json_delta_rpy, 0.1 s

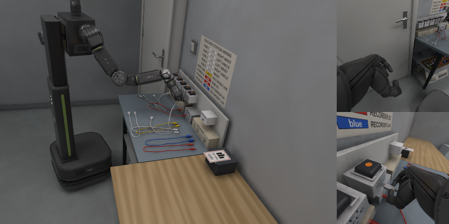R 521 -614 122, 49 -13 -86, -27 -96 0, 3, tips 15 27 91, 15 48 92, 6 38 52, -9 36 46, -19 35 42. L 272 316 180, -14 -51 -85, -97 26 0, 15, tips 14 -20 90, 14 -58 91, 6 -37 62, -8 -34 56, -18 -33 50. Base. Camera -400 -1719 843, 52 70 -49, 83 -54 10

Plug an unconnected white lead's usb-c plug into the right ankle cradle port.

{"right": {"position": {"x": 1.2, "y": -0.2, "z": 0.0}, "grip": 0.00}}
